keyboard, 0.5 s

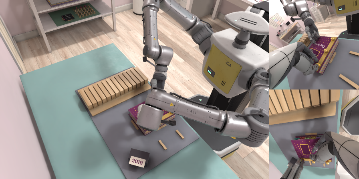R 90 768 618, -22 18 -96, 4 98 18, 0, tips 17 39 134, 17 63 135, 7 47 80, -11 43 71. L 62 778 493, -1 100 0, 7 0 -100, 8, tips 17 -40 132, 26 -64 135, 7 -64 135, -11 -43 69. Base. Camera 853, 0 75 67, 100 -1 0

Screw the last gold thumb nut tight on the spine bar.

L> a1 q37 z20 thumb -1 4 0 index 0 -2 0 middle 0 -2 0
